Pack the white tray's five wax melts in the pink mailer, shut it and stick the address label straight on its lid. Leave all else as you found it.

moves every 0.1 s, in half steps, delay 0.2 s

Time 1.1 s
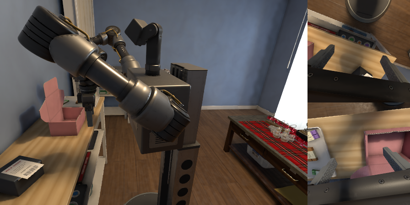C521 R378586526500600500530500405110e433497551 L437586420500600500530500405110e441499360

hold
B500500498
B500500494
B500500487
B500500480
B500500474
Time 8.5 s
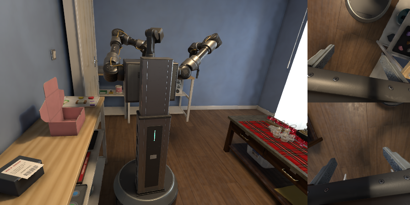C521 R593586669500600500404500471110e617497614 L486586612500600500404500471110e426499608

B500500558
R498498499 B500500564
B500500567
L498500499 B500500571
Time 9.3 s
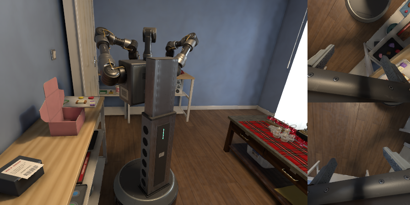C521 R538586694500600500421500438110e584497649 L459586602500600500421500439110e405499580

B500500585
B500500585
B500500585
B500500586
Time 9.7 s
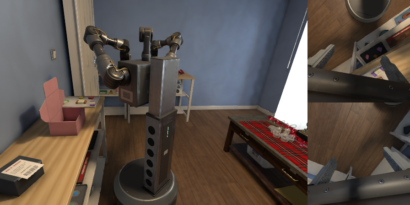C521 R491586698500600500442500419110e544497669 L441586588500600500441500419110e396499549

B500500587
B500500585
B500500585
B500500583
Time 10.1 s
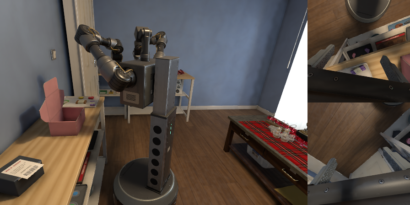C521 R455586692500600500461500408110e517497676 L431586574500600500461500408110e395499529

B500500582
B500500577
B500500576
B500500573
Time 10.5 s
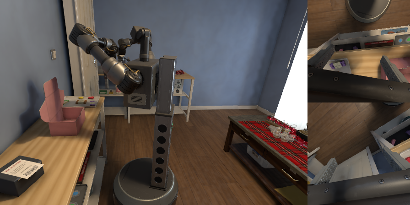C521 R417586677500600500485500401110e482497676 L423586556500600500485500401110e399499503

B500500568
B500500563
B500500558
B500500555
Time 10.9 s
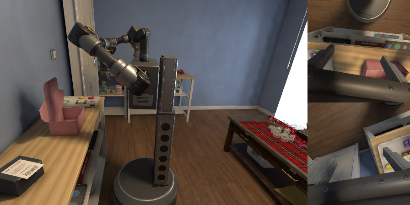C521 R389586656500600500506500400110e451497668 L420586539500600500506500400110e409499482

R502500501 B500500550
B500500545
B500500539
B500500533
